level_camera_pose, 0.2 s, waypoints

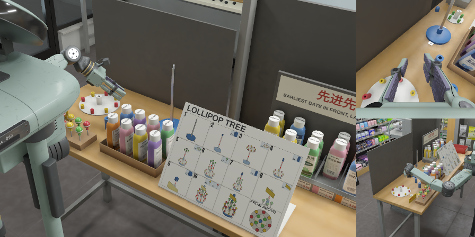R -209 835 1446, 74 66 6, 9 -1 -100, 39. Base. Camera 946, 2 55 83, 100 -4 0
R448709611574566506509499400039 B500500500

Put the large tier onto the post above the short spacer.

R437711619575566507509499400039
